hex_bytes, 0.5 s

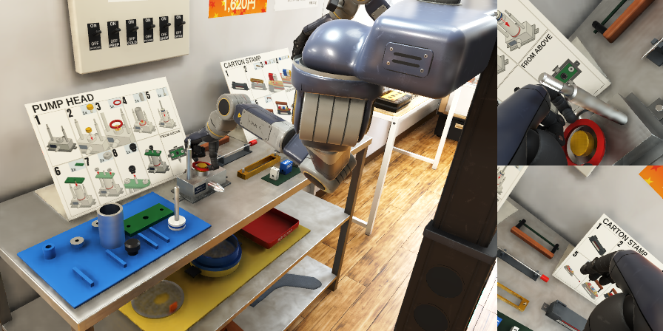R 205 292 1255, 0 100 0, -78 0 63, 96, tips 15 -12 123, 21 106 124, 4 106 125, -13 107 122, -28 104 102. L -90 578 1090, -5 99 -10, 72 -3 -69, 33, tips 16 -14 109, 16 -78 108, 6 -45 63, -10 -43 56, -22 -42 51. Base. Camera 643, 3 46 89, 100 -7 0

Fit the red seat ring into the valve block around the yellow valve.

80080080080080080000080080080080080080080080080080080080080080080080E7F08C1800800800D15800800800800800800800800800800800800800800800800800800
